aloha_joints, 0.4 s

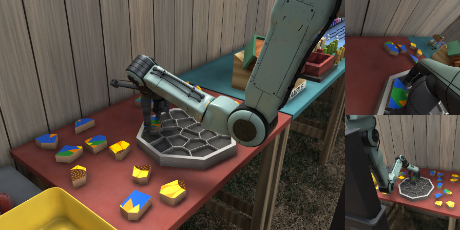R joints -4 7 100 -36 -95 69, 561 -83 54, 1 0 -100, 32 -95 0, 45, tips 20 11 149, 19 97 150, 8 54 76, -14 52 67. Torso joints 757. Base. Camera -101 667 606, 54 -70 -47, -79 -61 0
[-0.065, 0.120, 1.742, -0.623, -1.650, 1.197, 0.39, 0.020, 0.011, 0.149, 0.019, 0.097, 0.150, 0.008, 0.054, 0.076, -0.014, 0.052, 0.067, 0.757, 0.000, 0.000, 0.000]

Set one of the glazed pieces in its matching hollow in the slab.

[-0.075, 0.132, 1.773, -0.626, -1.680, 1.183, 0.48, 0.020, 0.005, 0.149, 0.019, 0.105, 0.150, 0.008, 0.054, 0.083, -0.013, 0.049, 0.075, 0.757, 0.000, 0.000, 0.000]
